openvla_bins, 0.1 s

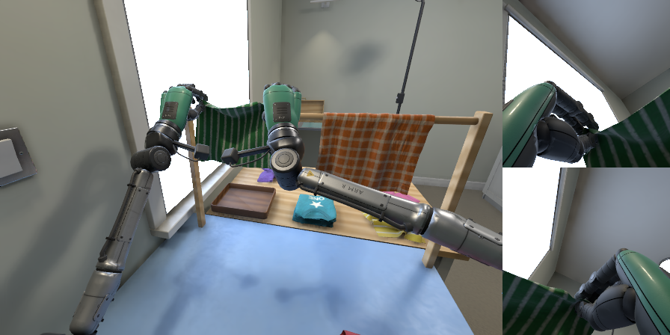R 44 -159 534, -1 -34 94, -2 -94 -34, 0, tips 14 38 124, 20 50 126, 5 50 126, -12 50 121, -27 58 109. L -128 -172 578, 29 -32 90, 0 94 33, 0, tips 15 -40 124, 23 -53 126, 4 -50 125, -12 -45 120, -27 -49 110. Base. Head 9 14. Camera 1308, -2 -92 -39

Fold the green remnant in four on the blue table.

127 125 123 123 129 127 1 128 128 128 128 128 128 128 128 128 128 128 128 128 128 128 127 125 123 123 128 130 1 128 128 128 128 128 128 128 128 128 128 128 128 128 128 128 128 128 128 128 128
